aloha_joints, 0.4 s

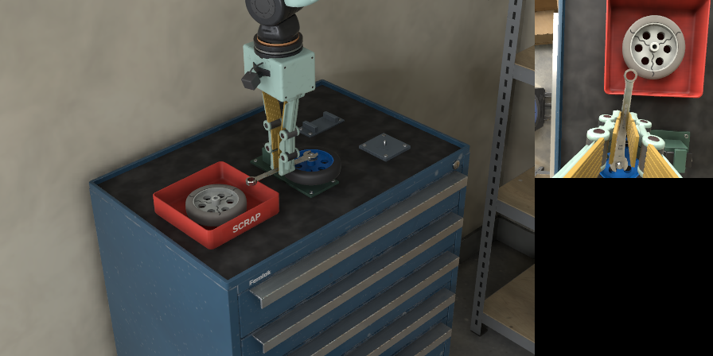R joints -14 46 77 0 58 -71, 915 225 87, -1 0 -100, 100 -8 -1, 13. Torso joints 152. Camera -209 1211 1001, 65 -54 -54, -66 -75 -3
[-0.250, 0.797, 1.346, -0.003, 1.005, -1.242, 0.07, 0.152]

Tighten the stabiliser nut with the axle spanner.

[-0.242, 0.816, 1.308, 0.001, 1.015, -1.048, 0.00, 0.152]
